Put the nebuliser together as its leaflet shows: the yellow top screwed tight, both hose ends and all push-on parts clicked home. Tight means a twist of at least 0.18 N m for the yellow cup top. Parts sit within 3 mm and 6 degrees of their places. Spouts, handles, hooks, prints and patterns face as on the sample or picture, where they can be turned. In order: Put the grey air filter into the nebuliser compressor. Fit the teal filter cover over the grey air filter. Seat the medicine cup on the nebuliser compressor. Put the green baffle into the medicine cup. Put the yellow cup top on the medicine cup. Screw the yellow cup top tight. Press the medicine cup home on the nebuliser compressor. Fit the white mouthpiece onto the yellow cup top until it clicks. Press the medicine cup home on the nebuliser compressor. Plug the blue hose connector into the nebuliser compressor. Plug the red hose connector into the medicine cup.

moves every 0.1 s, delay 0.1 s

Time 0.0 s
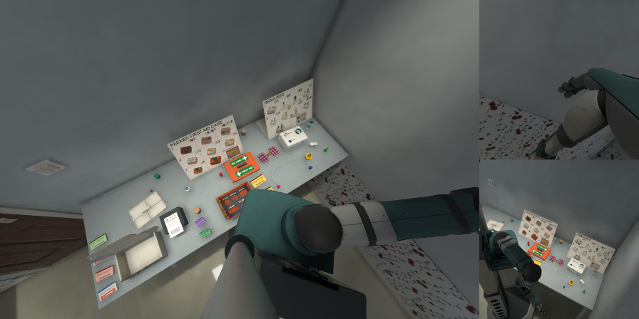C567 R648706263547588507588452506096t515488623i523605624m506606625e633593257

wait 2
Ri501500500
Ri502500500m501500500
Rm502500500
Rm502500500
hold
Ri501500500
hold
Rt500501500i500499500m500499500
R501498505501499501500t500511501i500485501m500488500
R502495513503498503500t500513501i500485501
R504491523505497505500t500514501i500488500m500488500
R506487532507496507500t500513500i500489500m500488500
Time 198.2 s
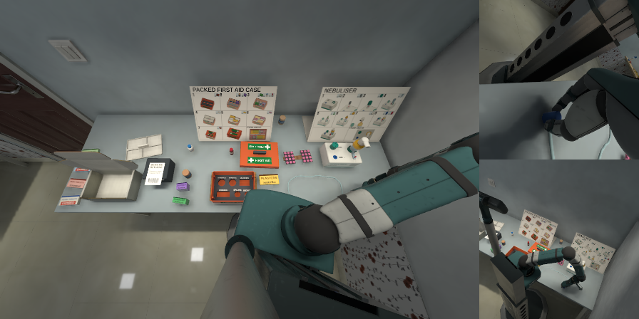C567 R630699282491599512418500443005t514532624i516560625m507544567e619569279

R500499500
Rt503510497m500501497
R500500500500500500500
hold
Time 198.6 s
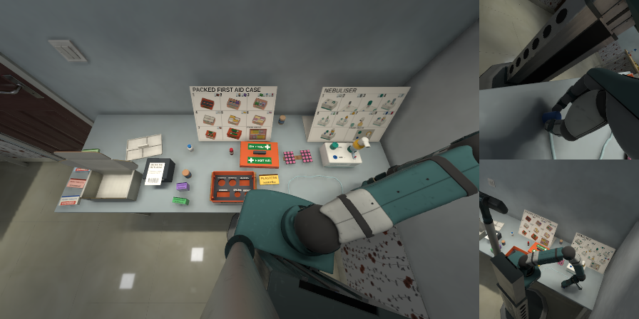C567 R630699282493599510416500445005t514532624i516560625m507545563e618568279

hold
Rt504517495i503485495m500500501
R500498500t505526490i505476490
R500490500t505527489i505475489
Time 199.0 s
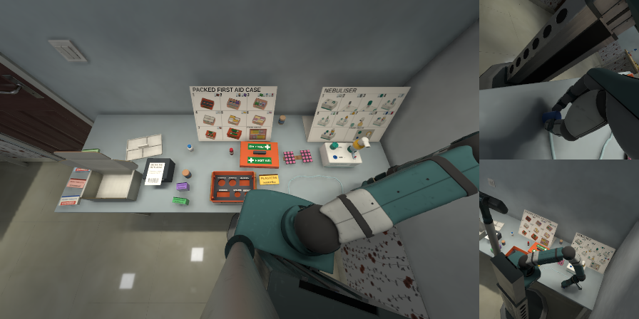C567 R630699282493599510416500445004t515533624i516560625m507545563e618568279

R500480500t505527489i505474488
R499467502501498500500m500500499
R499457505503496500500
R499450508505492499500
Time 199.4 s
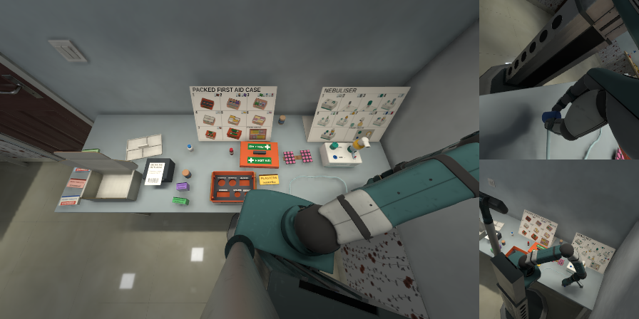C567 R630688283493599511417501444004t515533624i516559625m507545563e614562277

R499447510507490499500
R499446511508488499500
R499447512508487499500
R500449512509486499500
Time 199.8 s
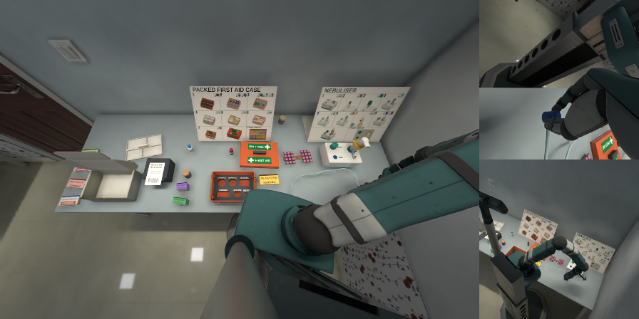C567 R630665288493598521428509432004t516533624i516559625m507545563e600546273

R501451512509485499500
R502455511510485498500
R503459510510485498500
R503464509510484498500
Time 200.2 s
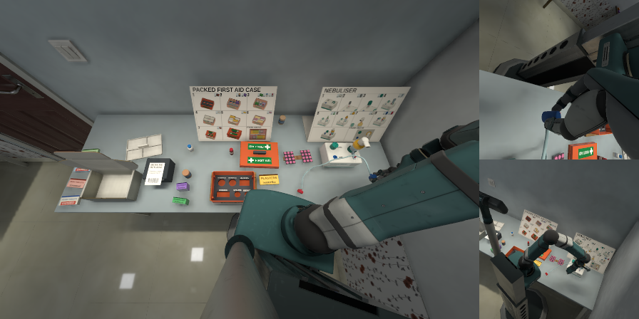C567 R630644294490594532445522420004t516533624i516559625m507545563e586536268

R504467509510484498500
R505470509509484498500
R505472509509484497500
R505475509509484497500
